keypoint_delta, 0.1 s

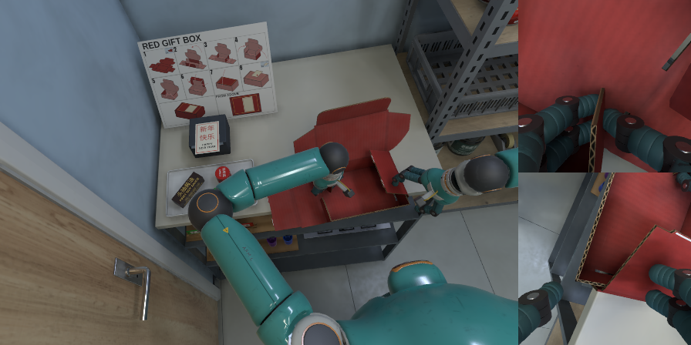R 290 832 363, -30 92 25, -52 -38 77, 67, tips 0 -42 146, 12 43 146, -12 41 147. L 86 908 435, -1 99 17, -78 10 -61, 0, tips 0 5 143, 12 -9 146, -12 -9 146. Base. Camera 929, -10 87 47, 99 12 0

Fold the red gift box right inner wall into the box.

R481509486480488531535503508t500517497i500485499m500488499 L499511502498501496498501496t500482490i500518492m500516493 B500500500
